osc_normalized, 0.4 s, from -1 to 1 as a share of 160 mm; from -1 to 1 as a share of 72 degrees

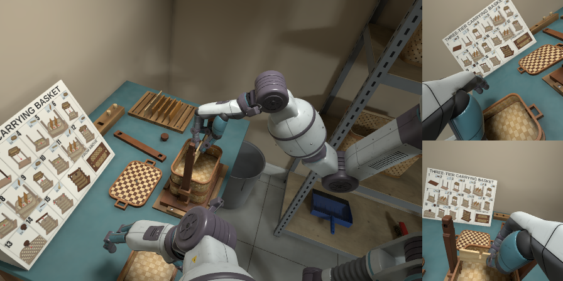R 599 -130 195, 11 33 -94, 97 -25 3, 0, tips 21 49 153, 24 69 155, 9 56 78. L 614 179 98, 0 0 -100, -100 0 0, 119, tips 21 30 142, 30 -146 143, 6 -146 144. Base. Camera 487 456 795, 10 -71 -69, -95 -28 15

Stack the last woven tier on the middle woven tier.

[0.000, 0.000, 0.000, 0.000, 0.000, 0.000, 0.99, 0.000, 0.000, 0.000, 0.000, 0.000, 0.000, 0.000, 0.000, 0.000, 0.000, 0.000, -0.024, 0.000, 0.000, 0.000, -1.00, 0.001, -0.038, 0.025, 0.001, 0.038, 0.022, 0.000, 0.037, 0.022, 0.000, 0.000, 0.000]
